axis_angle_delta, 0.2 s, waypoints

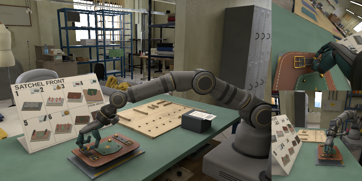R 451 527 57, -9 17 -98, 64 77 7, 4, tips 15 26 90, 16 48 92, 6 37 55. Base. Camera -171 876 450, 70 -67 -24, -69 -72 -1

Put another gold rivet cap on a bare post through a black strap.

position: 0.0 -0.1 0.0; rotation: -0.16 -0.56 0.81 0.2; gripper: 0.1; thumb: 0.1 0.4 -0.2; index: 0.1 -0.3 -0.2; middle: 0.0 0.0 0.1
base: 0.0 0.0 0.0
